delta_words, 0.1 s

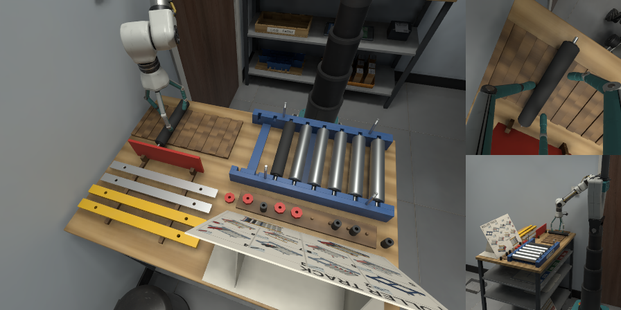R -270 629 612, 0 100 0, 95 0 -32, 84, tips 0 -25 199, 52 30 199, -52 30 200. Base. Camera 683, -6 82 57, 100 7 0

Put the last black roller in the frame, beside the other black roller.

R right 1 down 21 tipaway 0 open 1t500500500i500500500m500500500 B500500500
